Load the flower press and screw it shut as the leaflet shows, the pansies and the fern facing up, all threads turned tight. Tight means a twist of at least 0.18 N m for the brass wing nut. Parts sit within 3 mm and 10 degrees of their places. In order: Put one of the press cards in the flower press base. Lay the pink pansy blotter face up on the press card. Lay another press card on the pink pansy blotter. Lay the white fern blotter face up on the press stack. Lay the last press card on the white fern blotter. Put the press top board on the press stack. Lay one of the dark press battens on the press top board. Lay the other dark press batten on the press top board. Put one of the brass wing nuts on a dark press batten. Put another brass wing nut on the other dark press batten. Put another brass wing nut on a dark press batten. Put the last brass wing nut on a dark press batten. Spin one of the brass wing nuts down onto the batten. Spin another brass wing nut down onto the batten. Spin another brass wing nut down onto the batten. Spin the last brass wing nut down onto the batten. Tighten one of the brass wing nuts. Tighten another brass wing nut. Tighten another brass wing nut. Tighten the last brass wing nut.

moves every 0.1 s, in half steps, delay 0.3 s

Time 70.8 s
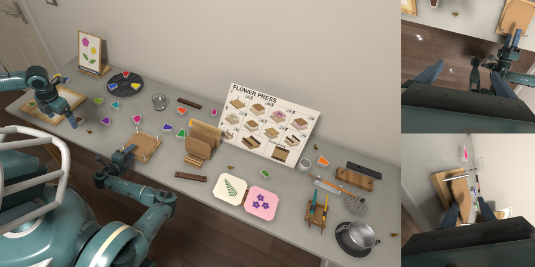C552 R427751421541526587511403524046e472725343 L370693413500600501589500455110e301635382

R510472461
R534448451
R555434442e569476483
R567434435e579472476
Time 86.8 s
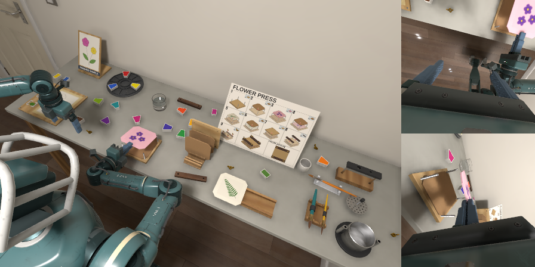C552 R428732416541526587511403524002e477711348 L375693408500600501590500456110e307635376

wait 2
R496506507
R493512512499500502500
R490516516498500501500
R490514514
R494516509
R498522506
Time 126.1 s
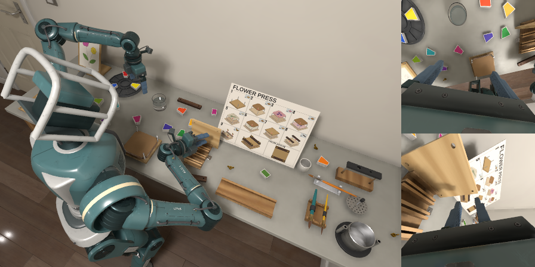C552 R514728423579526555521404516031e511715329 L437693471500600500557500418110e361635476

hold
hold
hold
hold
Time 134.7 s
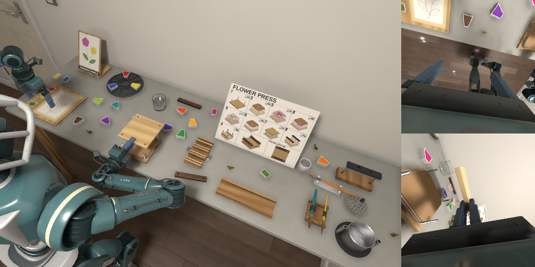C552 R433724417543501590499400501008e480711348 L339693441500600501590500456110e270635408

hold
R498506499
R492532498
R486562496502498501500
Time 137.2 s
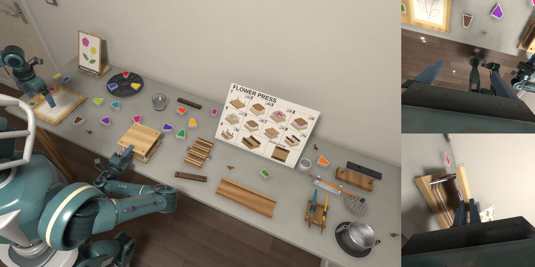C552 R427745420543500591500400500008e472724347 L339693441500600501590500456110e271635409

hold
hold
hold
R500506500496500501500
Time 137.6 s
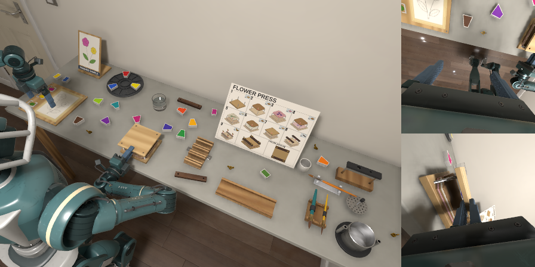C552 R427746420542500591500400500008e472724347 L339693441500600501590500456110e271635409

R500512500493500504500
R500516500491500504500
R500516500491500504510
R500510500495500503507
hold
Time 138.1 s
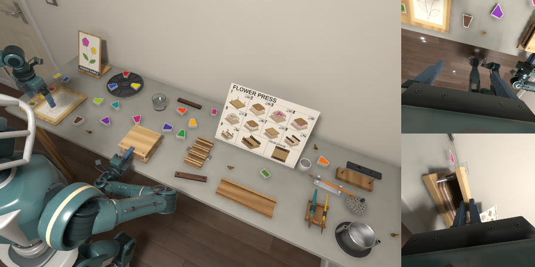C552 R427748420542504590502400504008e472725347 L339693441500600501590500456110e271635409

hold
hold
hold
R499498496
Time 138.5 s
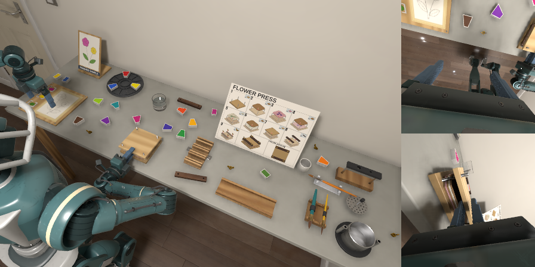C552 R427750420542508590503400507015e472725346 L339693441500600501590500456110e271635408

R496498491
R492500483
R489500478e496504499
R488500476e496504499
R490494477500500500520e498502499
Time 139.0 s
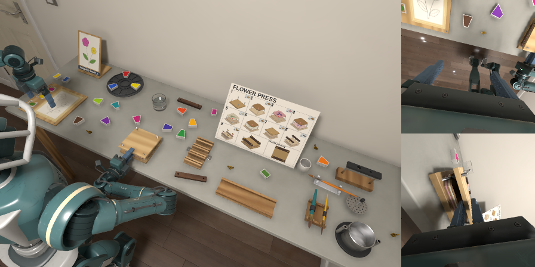C552 R426750418542508590503400507015e472725346 L339693441500600501590500456110e271635409

R491468481e503500495
R497436489498500501500e509498488
R510418501488502505500e519484491
R527416514479502509500e531454508
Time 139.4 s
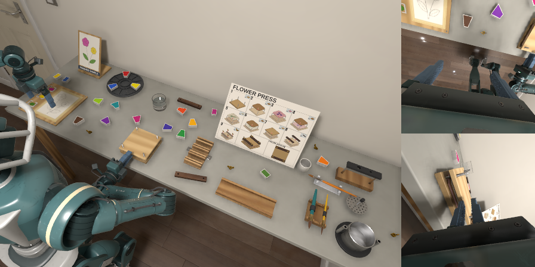C552 R424747414542508590503400508025e471726345 L339693441500600501590500456110e271635409

R544434528465500515500e542434511
R559460536451500522500e548430500
R567486537443500528500e545432487
R569504537438502529500
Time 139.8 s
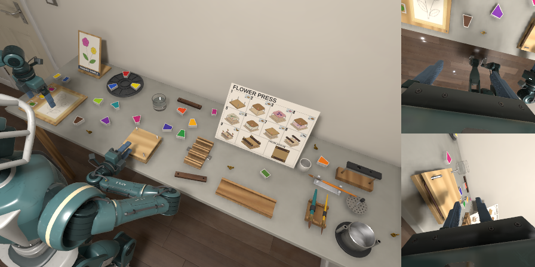C552 R429731416542525587510403523035e478717346 L339693441500600501590500456110e271635409

R571516538436502530500
R575518539431502533500
R577514537428500537500
R570510533430500535500
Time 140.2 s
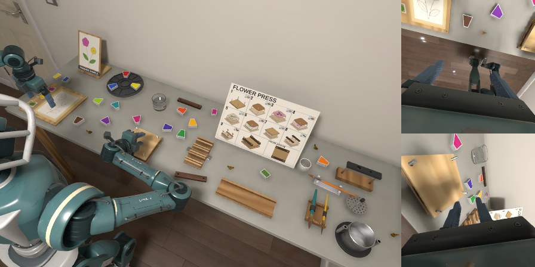C552 R444730425533567567528425560035e485705344 L339692441500600501590500456110e271635408

R561508529438500531500
R555506525445500527500
R550504524453500522500
R538504519464502517500
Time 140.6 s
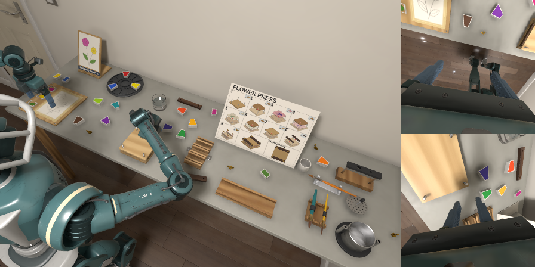C552 R459733432513596526542471586035e484696352 L339693441500600501590500456110e271635409

R523504508481502509500
hold
R502500499
R500500500501500498500
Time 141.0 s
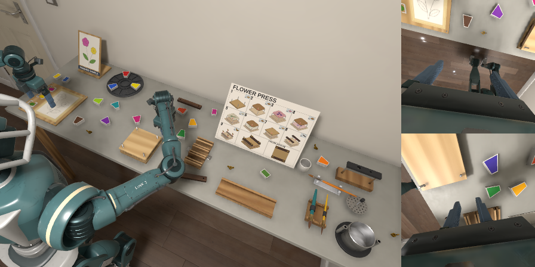C552 R467733436499600500544500590035e477692363 L339693441500600501590500456110e271635409

B502500500
B509501500
B521503500
B534506501
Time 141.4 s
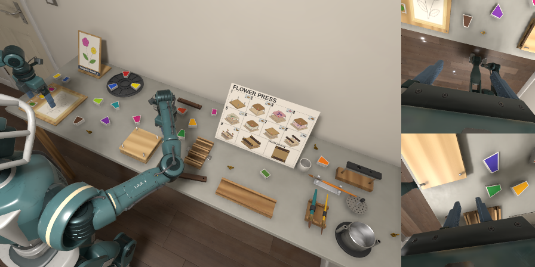C552 R467733436500600500544500590035e477692363 L339692441500600501590500456110e271635409

B546508501
B555509501
B561510501
B564511501
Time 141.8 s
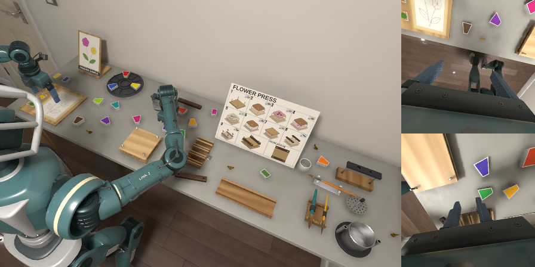C552 R471733448500600500544500590035e481692376 L342692453500600501590500456110e274635421

B563511501
B560510501
B554509501
B546507501
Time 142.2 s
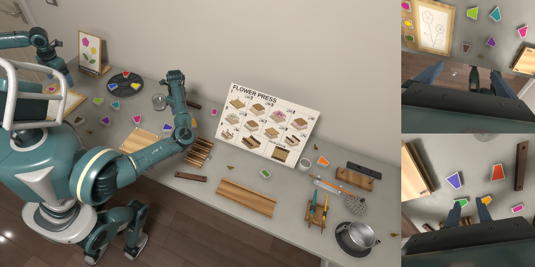C552 R478733475500600500544500590035e488692402 L350693479500600501590500457110e281635447

B535506500
B522504500
hold
hold
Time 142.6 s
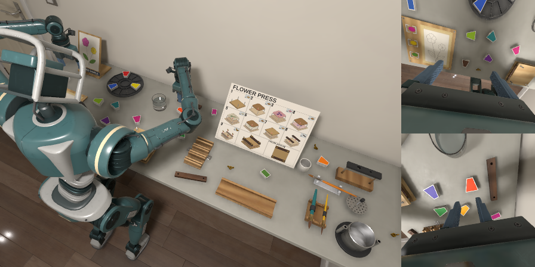C552 R483734495500600500544500590035e494692422 L355693499500600500590500457110e287635466

hold
hold
hold
hold
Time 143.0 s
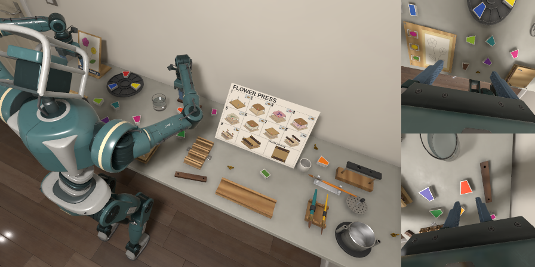C552 R484733496500600500544500590035e494692423 L355692500500600501590500457110e287635468

hold
R508522517
R515546535
R522566549
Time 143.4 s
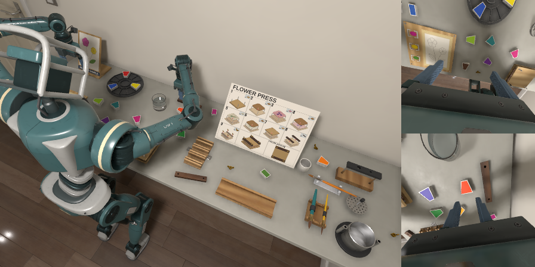C552 R484733496500600500544500590035e494692423 L355692500500600501590500457110e287635468

R523568552
R521560547
R517546538
R509524521
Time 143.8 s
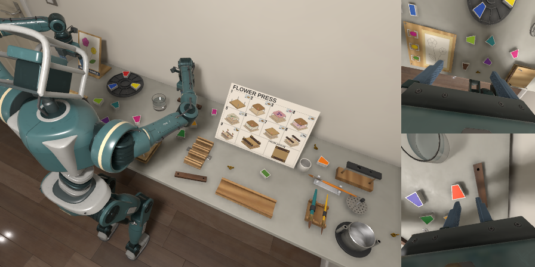C552 R488745505500600499544501590035e487694431 L355693501500600501590500457110e287635468

hold
R502500501
R502500501
hold
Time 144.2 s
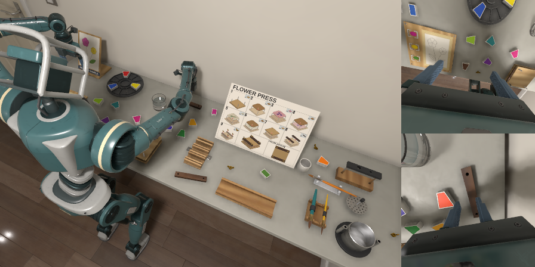C552 R490751510500600500544500590035e480694436 L355693501500600501590500457110e287635468

hold
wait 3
R503510505500498500500
R506520508
R506526510
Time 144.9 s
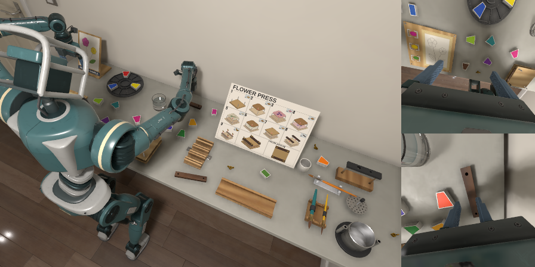C552 R490751510500600500544500590035e480694436 L355693500500600501590500457110e287635468

R506528508500498500500
R503528505
R501528502
R499528502
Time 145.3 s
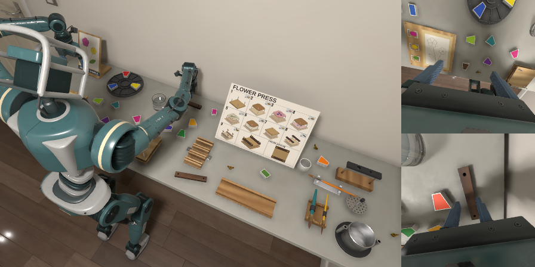C552 R491756511500600500543500590035e475694439 L355693501500600501590500457110e287635468

R500526500
R500516500
hold
hold
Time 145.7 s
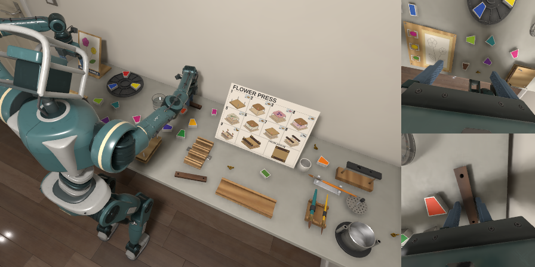C552 R491761512500600500542500591035e472696440 L355693500500600501590500457110e287635468

R500500500500500500465
hold
hold
hold
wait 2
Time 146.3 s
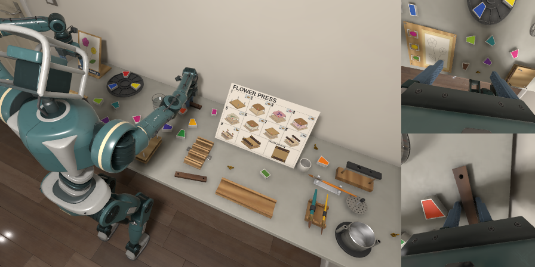C552 R492763512500600500542500591035e471696440 L355693500500600501590500457110e287635468

hold
hold
hold
hold
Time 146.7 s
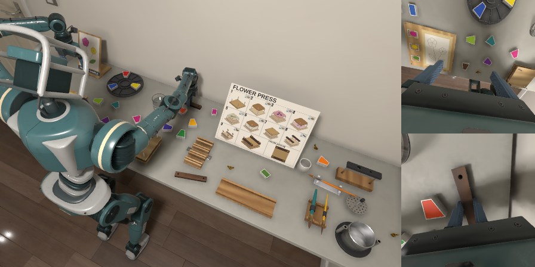C552 R492763512500600500542500591023e471696440 L355693500500600501590500457110e287635468

R500484500
R496462501
R480434505
R458412509
R443398514
R436400514498502499500
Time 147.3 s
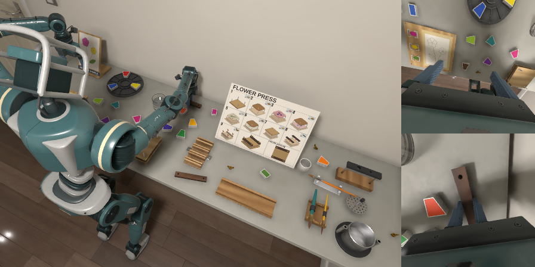C552 R491758512500600500542500591023e475694439 L355693501500600501590500457110e287635468

R443416514e481456518
R456436509e486460513
R476464504e492478508
R493488502
